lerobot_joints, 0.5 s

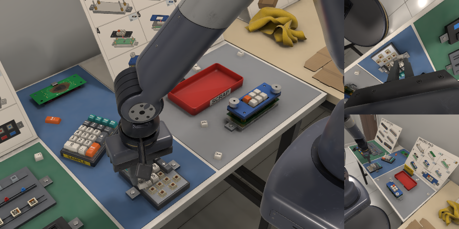R joints -43 43 102 -11 33 77, 371 260 869, 11 -5 -99, 40 91 0, 15. Torso joints 539. Base. Camera -10 604 1477, 49 -57 -66, -76 -65 0
{"j1.pos": -43.2, "j2.pos": 42.5, "j3.pos": 102.2, "j4.pos": -11.4, "j5.pos": 33.2, "j6.pos": 76.5, "grip.pos": 13, "t1.pos": 539.5, "forward.pos": 0.0, "left.pos": 0.0, "turn_left.pos": 0.0}

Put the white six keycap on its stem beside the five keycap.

{"j1.pos": -38.5, "j2.pos": 41.8, "j3.pos": 103.7, "j4.pos": -10.5, "j5.pos": 37.7, "j6.pos": 120.6, "grip.pos": 9, "t1.pos": 539.5, "forward.pos": 0.0, "left.pos": 0.0, "turn_left.pos": 0.0}
